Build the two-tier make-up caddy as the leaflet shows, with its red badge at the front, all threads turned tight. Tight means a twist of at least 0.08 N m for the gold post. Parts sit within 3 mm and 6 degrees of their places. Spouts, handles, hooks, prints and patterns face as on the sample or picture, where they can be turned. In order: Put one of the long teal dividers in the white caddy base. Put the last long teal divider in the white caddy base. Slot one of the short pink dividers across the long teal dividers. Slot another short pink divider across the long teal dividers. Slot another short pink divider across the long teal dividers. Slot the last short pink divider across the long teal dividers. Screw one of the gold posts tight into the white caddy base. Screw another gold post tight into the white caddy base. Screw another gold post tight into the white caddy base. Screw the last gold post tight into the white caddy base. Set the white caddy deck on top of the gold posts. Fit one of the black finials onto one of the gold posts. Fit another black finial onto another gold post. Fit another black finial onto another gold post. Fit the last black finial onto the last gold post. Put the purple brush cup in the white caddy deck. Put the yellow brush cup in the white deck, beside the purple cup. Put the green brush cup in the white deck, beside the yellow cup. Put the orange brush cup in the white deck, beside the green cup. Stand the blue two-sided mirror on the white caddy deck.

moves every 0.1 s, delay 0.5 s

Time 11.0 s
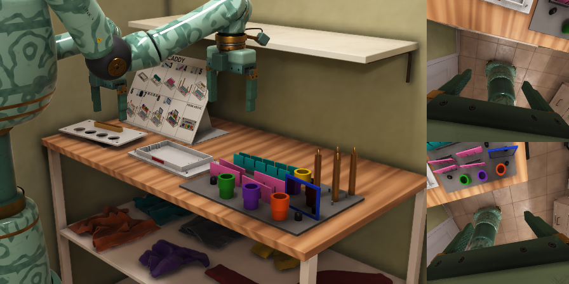C519 R506587576500600500568500427110e443553546 L426610639501600501568500427110e361562606

hold
R500500500499499500500
R502501499497496498500
R506502497493490495500
R510504495488482492500
R514505494483476490500e505502493
R519505494477469487500e507503490
R523504495472463486500e506503490
R525502498468459486500e506503489
R527500502462454485500e506504487
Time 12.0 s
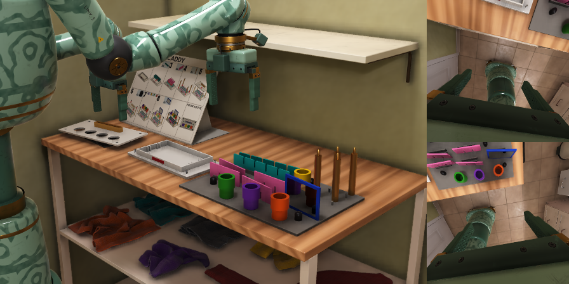C519 R508588576506600493576491435110e443553546 L426610639501600501568500427110e361562606

R527500508457451485500e506504486
R524501516453449486500e507504484
R518505522449448486500e507504483
R510512526446449487500e506505481
R501521527444451488500e506505481
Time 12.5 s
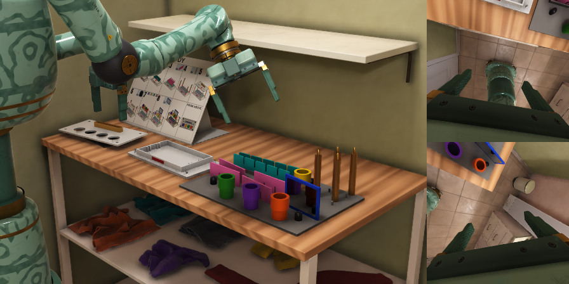C519 R520590573546580461588454510110e447554541 L426610639501600501568500427110e361562606

R493531524444454489500e506504480
R487540518446457489500e506503480
R483547509448459490500e506503480
R482548500452464491500e505502480
R483547492458469492500e505502483
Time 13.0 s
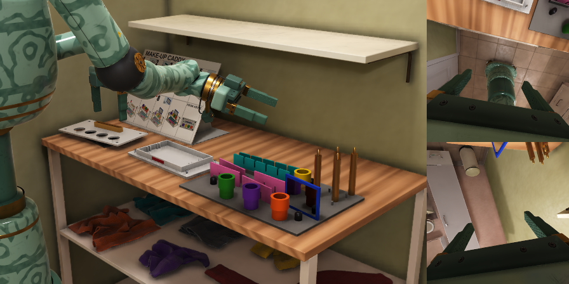C519 R530593584594527479521502598110e450556533 L426610639501600501568500427110e361562606

R485544486464474493500e505501485
R489536484471480495500e504501488
R492527485478485496500e503500490
R495516490487491498500
R498507495
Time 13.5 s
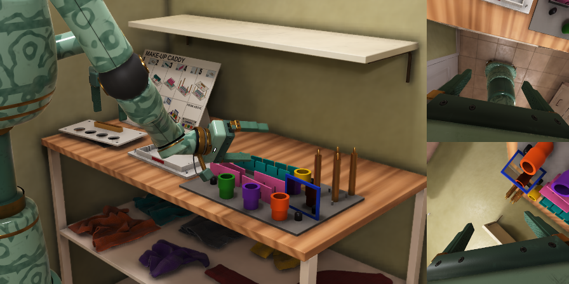C519 R523617590593515535470585544110e453557524 L426610639501600501568500427110e361562606

hold
hold
R500499500500500500500
hold
R500499501499499500500
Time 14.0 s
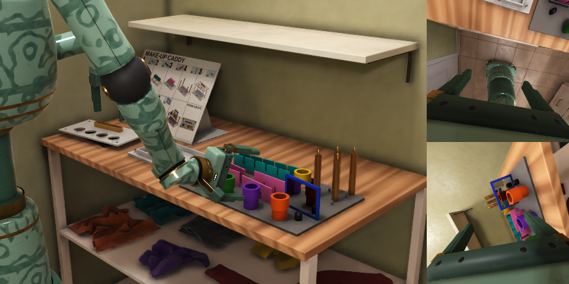C519 R518632583582527551471596495110e454557518 L426610639501600501568500427110e361562606

R499500506497496500500
R499500512494492499500
R497501517490487498500
R494502521485481497500
R492502523482476495500
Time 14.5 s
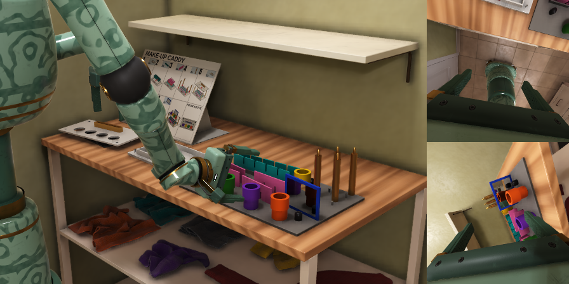C519 R518632583581527551471596495110e455557518 L426610639501600501568500427110e361562606

R489504522478472494500
R486506519475469493500
R484507513474465491500
R482509504472462490500
R483510493470460489500
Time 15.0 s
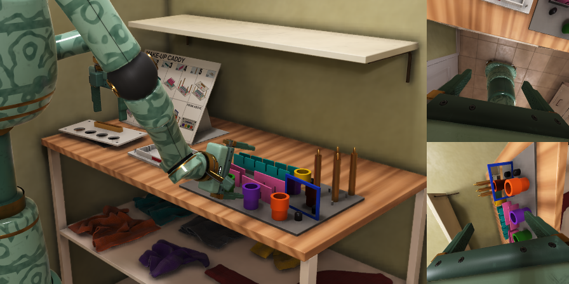C519 R516633591568536564479593470110e458556518 L426610639501600501568500427110e361562606

R485509482470459489500
R488508472470459489500
R492506463471460490500
R496503457472461491500
R500500454473464493500
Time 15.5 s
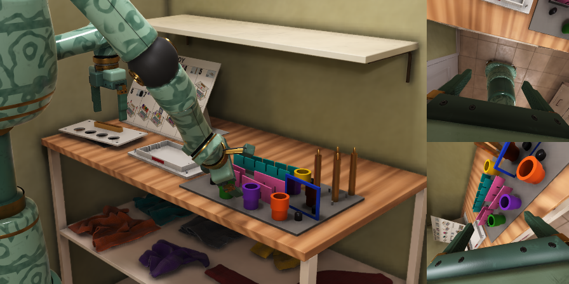C519 R508637598532563571528565430110e468549516 L426610639501600501568500427110e361562606

R503497454475467494500
R506494456477471496500
R508492461480476497500
R507492469485481498500
R506493476489486499500
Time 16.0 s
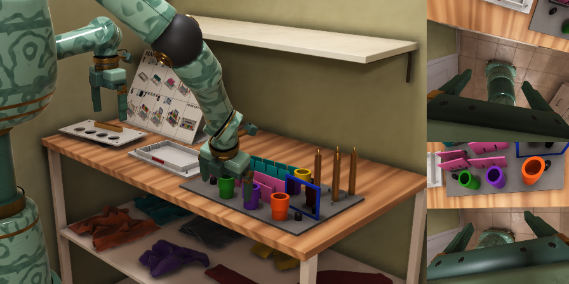C519 R504641580504592540585518450110e479539514 L426610639501600501568500427110e361562606

R504496485493492500500
R502498494496496500500
R500499499
hold
hold
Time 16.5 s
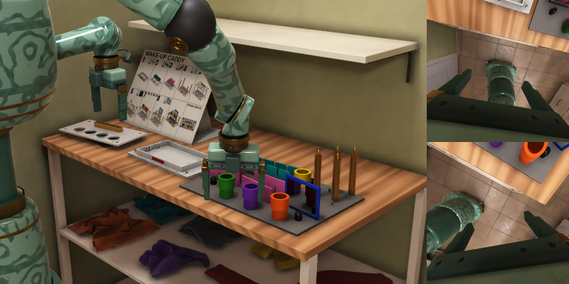C519 R507638559500600505600500491110e485532511 L426610639501600501568500427110e361562606

hold
L501499499
L507498497499503499500
L516496494499507497500e504497511
L524495491498510496500e506495519
L529495488497513495500e510492523
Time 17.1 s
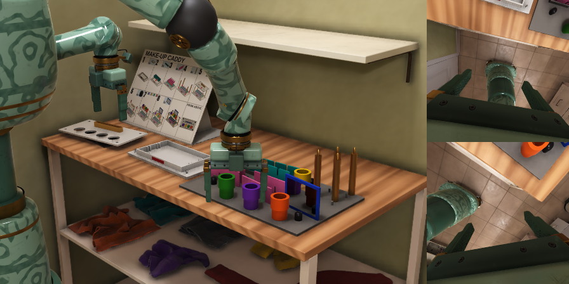C519 R508637557500600500600500497110e485531511 L426610639501600501568500427110e361562606

L531495486496516496500e513489527
L528496486495517497500e514485532
L521499490495517499500e514481536
L513502497495515502500e514476539
L504504508496511504500e513473540
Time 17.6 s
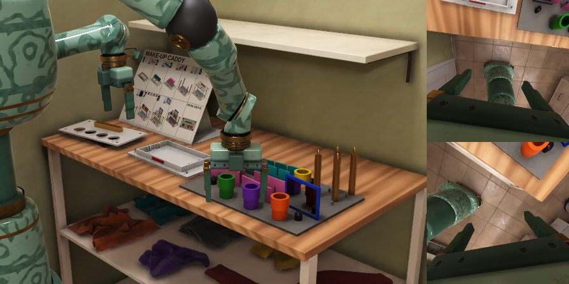C519 R508637557500600500600500497110e485531511 L435608635505600498559495419110e363561610

L495505522496507506500e511469541
L488504537497502507500e509465540
L483500553499496507500e506462539
L481494564501491506500e503461535
L480488571503488504500e501462530
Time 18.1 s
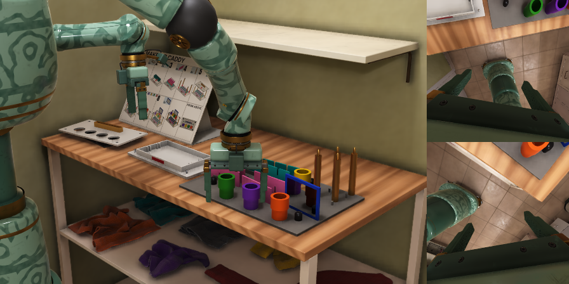C519 R508637557500600500600500497110e485531511 L446608631503599489532488406110e372551628

L480481576505485502500e498461527
L481475575506484499500e496464524
L482472571506485498500e494468519
L483472563507486497500e494473516
L486474552506487496500e493478513
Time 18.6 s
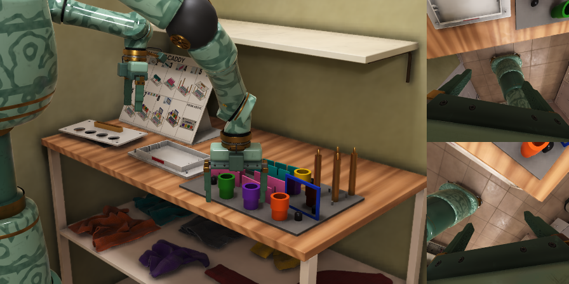C519 R508637557500600500600500497110e485531511 L439609657492599487538491408110e376532648

L489479538505491497500e495484508
L493486524504495498500e498490506
L497493511502497499500
hold
hold
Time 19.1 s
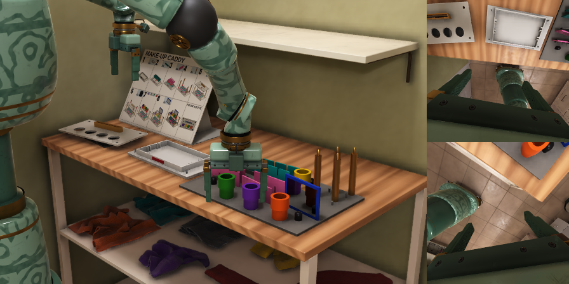C519 R508637557500600500600500497110e485531511 L429595695497600496563499422110e374514661

hold
hold
hold
L499499499
hold
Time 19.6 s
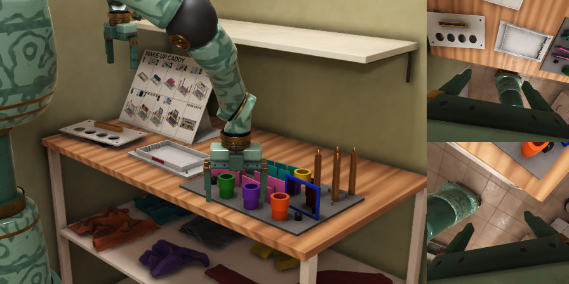C519 R508637557500600500600500497110e485531511 L427590704500600500569500427110e373509663

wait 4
Re500502496
L500499499
R500499499e503502495 Le497502503
Re504502494 Le496503504
Re504503494 Le496503504
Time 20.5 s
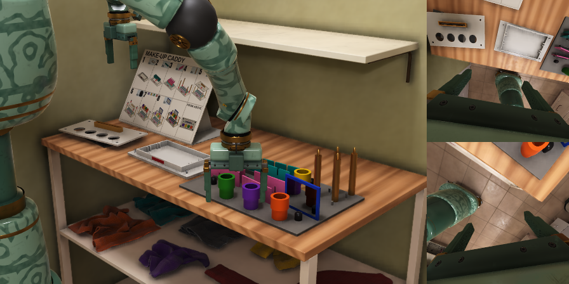C519 R508637557500600500600500497110e485531511 L427590704500600500568500427110e373509664

Re504502495 L500499500e496503504
Re504503495 Le496504504
Re505504494 Le495504504
R500499500e505504493 Le495504504
Re505505493 Le495505504
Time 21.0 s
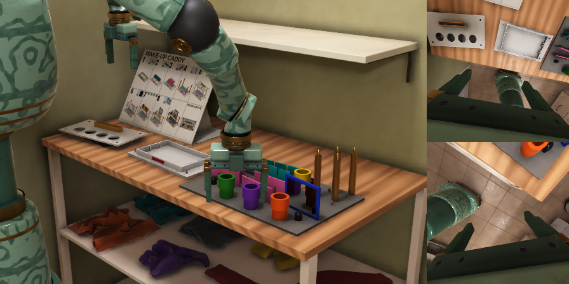C519 R508637557500600500600500497110e486532509 L427590704500600500568500427110e371510665

Re505506493 Le495506504
R500499500e505507492 Le495507504
Re505507492 L500498500e495507504
Re505507492 Le495507504
Re505508492 Le495508504
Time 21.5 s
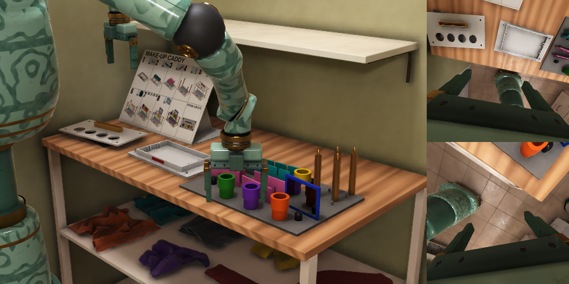C519 R508637557500600500600500497110e489534506 L427590704500600500568500427110e369512667

Re505508492 Le496509504
Re504509492 Le496509504
R500499500e504509493 Le496509503
Re504509493 L500499499e497509503
Re504510493 Le497509503
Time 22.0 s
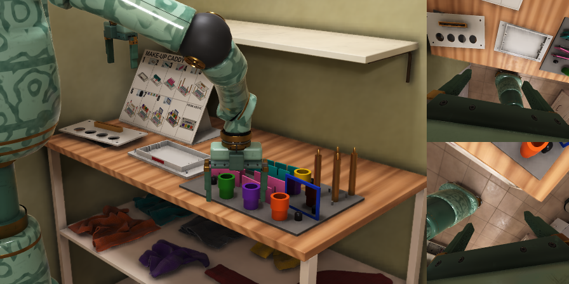C519 R508637557500600500600500497110e491538502 L427590704500600500569500427110e366515670

Re504510493 Le496510503
R500499500e503511493 Le497511503
Re503510493 L500499500e498510502
R500500500e503510494 Le498510502
Re503511494 Le498510502
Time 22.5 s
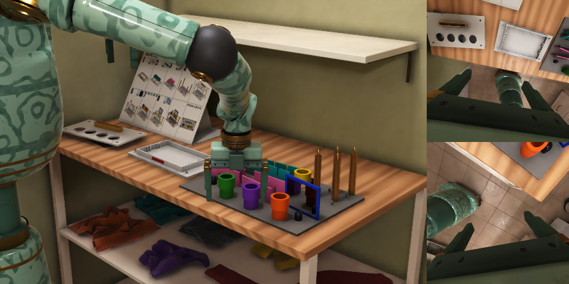C519 R508636557500600500600500497110e494543497 L427590704500600500568500427110e364520672

R500500500500500500500e503511494 Le498510502
Re503512494 Le498511502
Re502513494 Le498511502
R500499500e502512495 Le499511502
Re502511496 Le499510502
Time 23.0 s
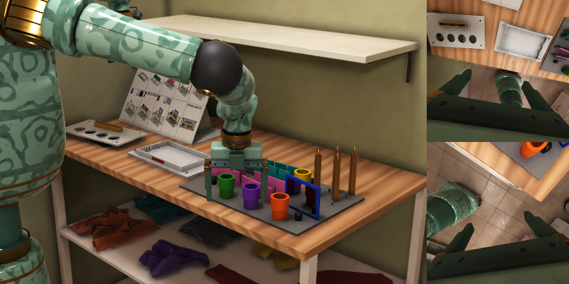C519 R508636557500600500600500497110e496549494 L427590704500600500569500427110e362526673

Re502511496 Le499509502
Re502512496 Le499509502
R500500500e502512496 Le500510502
Re502512496 Le500510502
Re502512497 Le500510502
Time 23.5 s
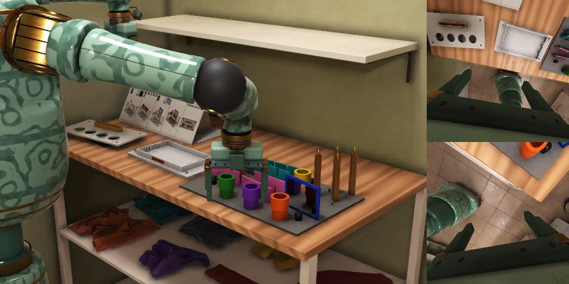C519 R508636557500600500600500497110e497555490 L427589704500600500569500427110e361532675

Re502512497 Le500510501
Re502512497 Le501510501
R500500500e502513497 Le501510501
Re502513497 Le501510501
Re502513498 L500500499e501510501
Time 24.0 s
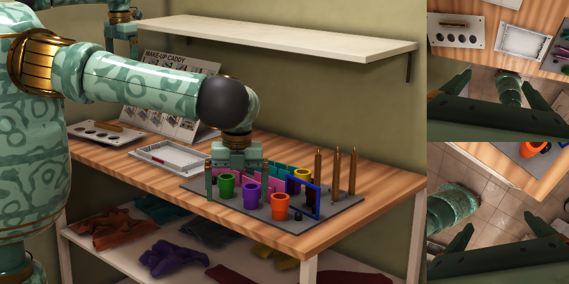C519 R508636557500600500600500497110e498562488 L427589704500600500569500427110e360537676

Re502513498 Le501510501
Re502511499 L500500500e501508501
Re502509499 Le501507501
R500501500e502508499 Le501506501
Re501508499 Le501506501
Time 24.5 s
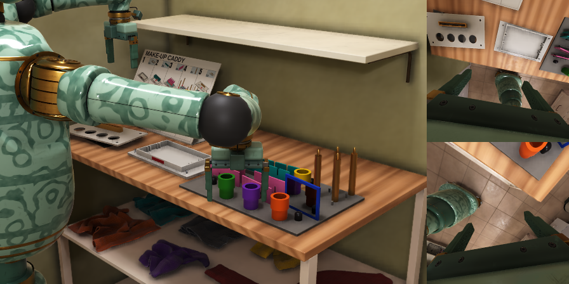C519 R508637557500600500600500497110e499569486 L427590704500600500569500427110e360543676

Re501506499 L500500500500501500500e501505501
Re501505500 Le500504500
Re501506500 Le500504500
Re501504500 L500501499e500503500
Le501502500
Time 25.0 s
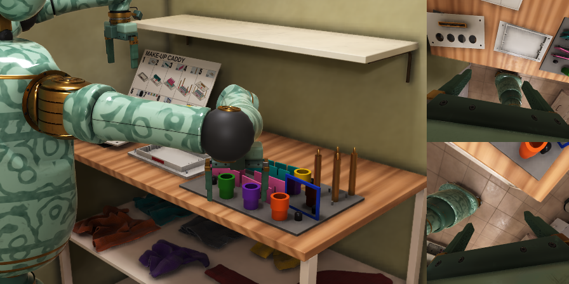C519 R508637557500600500600500497110e500575485 L427590704500600500569500427110e361547677

hold
L499500500
hold
hold
hold
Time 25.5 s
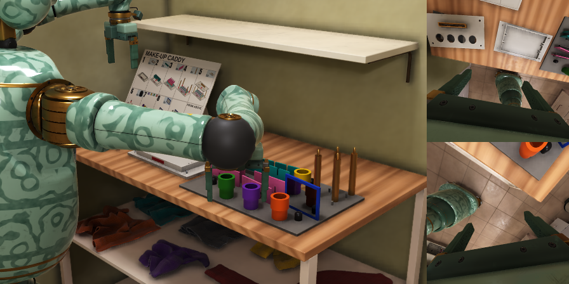C519 R508637557500600500600500497110e500578485 L427590704500600500568500427110e361549677

hold
B502500501
B504501503
B506502506
B509503508
B512504510
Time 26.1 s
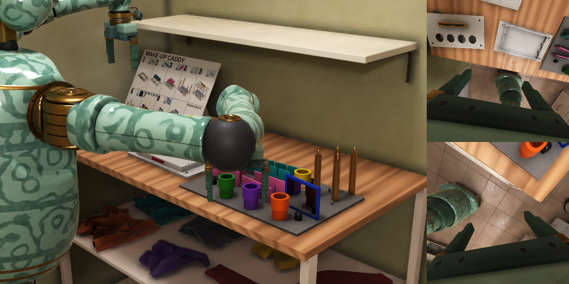C519 R508637557500600500600500497110e501578485 L427590704500600500568500427110e361549677

B514504511
B516504513
B518505515
B520506517
B522507518
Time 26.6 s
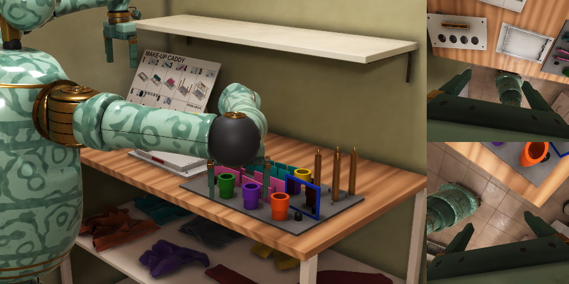C519 R510637562500600500600500499110e503578489 L426590708500600500570500428110e360549679

B524507519
B524507520
B525507521
B525507521
B526508521
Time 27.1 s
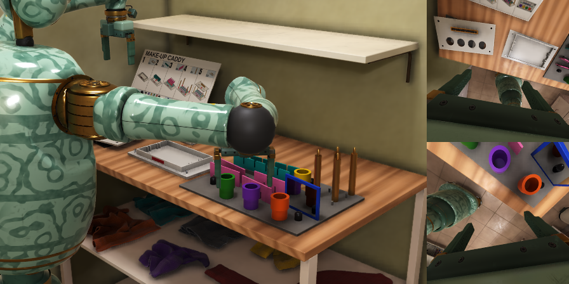C519 R514637579500600500600500504110e511578505 L422590719500600500573500432110e358549687

B526508521
B526508521
B525507521
B524507521
B524507520
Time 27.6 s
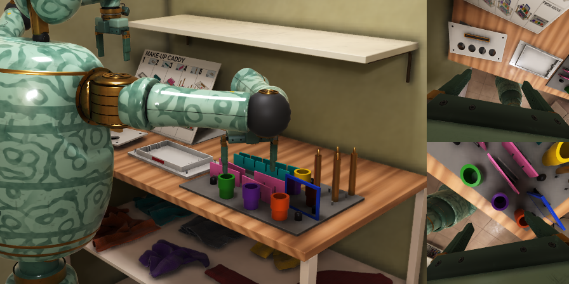C519 R518637602500600500599500512110e521578528 L415590735500600500579500438110e355549697

B522507518
B520506516
B519505515
B517505514
B515504512
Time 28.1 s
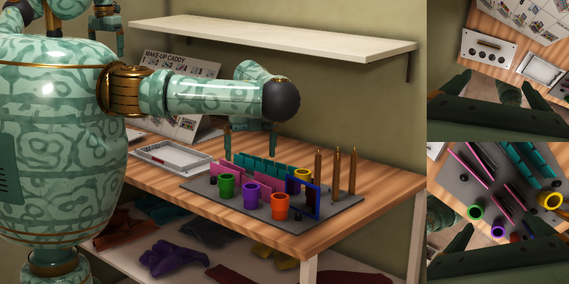C519 R520637626500600500598500520110e529578553 L407590750500600500583500445110e350549708

B513504511
B510503509
B507502506
B505501504
hold
